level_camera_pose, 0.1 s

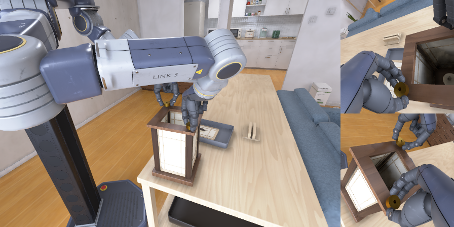R 52 260 416, 0 100 0, -19 0 98, 21, tips 15 28 125, 24 65 126, 6 64 125, -10 40 66, -21 40 59. L -20 261 577, 0 100 -1, -98 0 -19, 22, tips 15 -25 125, 24 -62 126, 7 -61 126, -10 -41 66, -21 -39 59. Base. Camera 512, -2 47 88, 100 3 0
R513565354500600500481500598021t500500500i500500500m500500500r500500500l500500500 L495565394500600499402500481022t500500500i500500500m500500500r500500500l500500500 B500500500

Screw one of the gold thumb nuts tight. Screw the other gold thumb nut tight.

R513565354500600500495500600005t501509497i499497499m500496499r500500497l500500498 L495565394500600499400500496005t501489497i499507498m500503498r500500497l500500498
